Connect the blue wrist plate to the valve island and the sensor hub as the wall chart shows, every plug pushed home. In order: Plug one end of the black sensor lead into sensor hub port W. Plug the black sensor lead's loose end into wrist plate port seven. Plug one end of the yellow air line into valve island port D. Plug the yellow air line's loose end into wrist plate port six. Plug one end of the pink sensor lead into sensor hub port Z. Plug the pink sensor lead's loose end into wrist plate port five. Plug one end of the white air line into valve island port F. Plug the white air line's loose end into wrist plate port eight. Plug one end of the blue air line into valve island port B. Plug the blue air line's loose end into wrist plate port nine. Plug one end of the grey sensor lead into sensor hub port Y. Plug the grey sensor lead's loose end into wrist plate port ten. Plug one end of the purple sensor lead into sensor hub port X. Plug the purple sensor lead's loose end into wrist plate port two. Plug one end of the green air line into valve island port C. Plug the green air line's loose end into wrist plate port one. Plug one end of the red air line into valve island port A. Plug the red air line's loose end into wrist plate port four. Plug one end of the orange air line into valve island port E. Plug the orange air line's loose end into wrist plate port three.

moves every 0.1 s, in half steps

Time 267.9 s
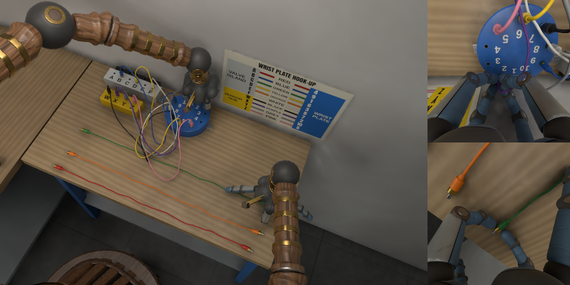C563 R562811347500600500533500595021t500479662i646500657m500520662r354500658e543720246 L503790441506599516407512464007t500513679i515498678m499486679r487499678e409669410

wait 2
Rm500501501
hold
Rt500502501m500498501
Rt500505500m500495500 L500508504
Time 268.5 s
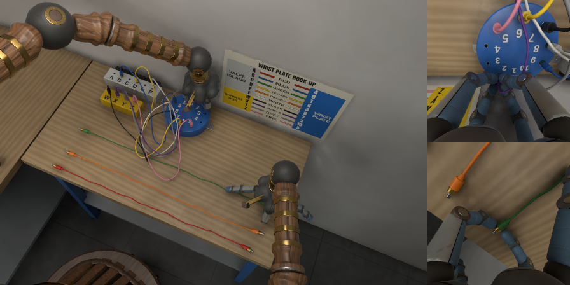C563 R562811347500600500533500595019t500481663i646500657m500519663r354500658e543720246 L503790442506599516407512464007t500513679i514498678m499486679r487499678e409669410

L499514506
Rt500505500m500495500 L500516504
Rt500505500m500495500 L498518502
Rt500500499m500499500 L498520502
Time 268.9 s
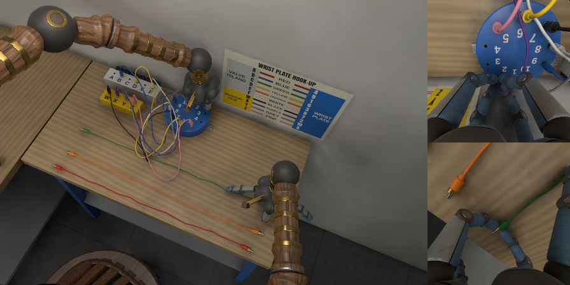C563 R562810347500600500533500595010t500486664i646500657m500515664r354500658e543720246 L503792442506599516407512464007t500513679i514498677m499486679r487499678e410671409

Rt500503497i497500502m500494495r502500502 L498518502
Rt500506494i494500506m500489491r506500505 L498510500
Rt500509493i492500506m500486489r507500506 L496504500
Rt500509493i492500506r508500506
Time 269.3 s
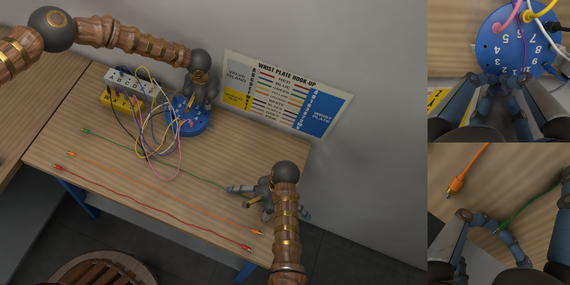C563 R562811347500600500532500595007t500486662i643500660m500513661r360500663e543720246 L503792442506599516407512464007t500513679i514498677m499486679r487499679e410671409

R498498500i492500506r508500506
Ri492500506r508500506
Rt500509494i492500506r508500505 L498504500
R498498500r508500505 Lm501522486
